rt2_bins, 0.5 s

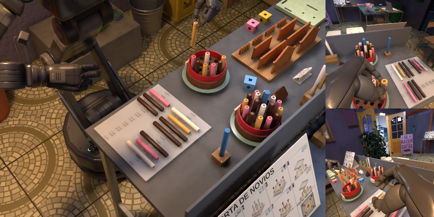R 410 -247 1157, -15 78 -61, 88 39 28, 24, tips 15 27 124, 23 66 126, 7 66 125, -10 40 66, -21 39 60. L 413 217 1074, -4 -62 -78, -100 7 0, 2, tips 16 -34 124, 16 -58 125, 7 -45 62, -11 -43 56, -22 -40 52. Base. Camera 1104 -602 1932, -45 42 -79, 68 73 0

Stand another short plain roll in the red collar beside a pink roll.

0 128 128 128 128 128 128 192 128 128 128 128 128 128 128 128 128 128 128 128 128 128 128 129 130 69 132 126 129 255 128 128 128 128 128 128 128 128 128 128 128 128 128 128 128 128 128 128
